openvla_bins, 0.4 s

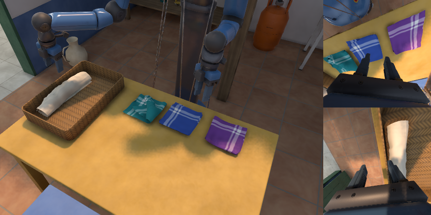R -496 -192 1120, -12 64 76, 87 44 -22, 60. L 160 -50 974, -12 81 58, 53 55 -65, 41. Base. Camera 810, 2 -69 -72

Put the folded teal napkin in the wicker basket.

143 134 121 129 106 99 150 122 128 131 128 122 124 111 128 128 128
